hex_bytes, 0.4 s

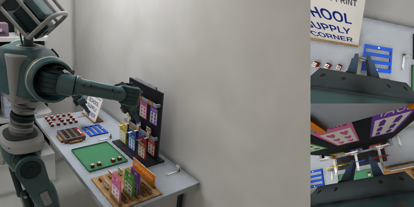R -64 646 1533, 38 89 26, 57 -1 -82, 40. L -405 760 1899, 43 87 26, 52 0 -85, 24. Base. Camera 866, 2 34 94, 100 -7 0

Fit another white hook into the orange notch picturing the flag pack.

82BC7E85181A8A07F5A24A6FAFD5368158047E8DB7800800800
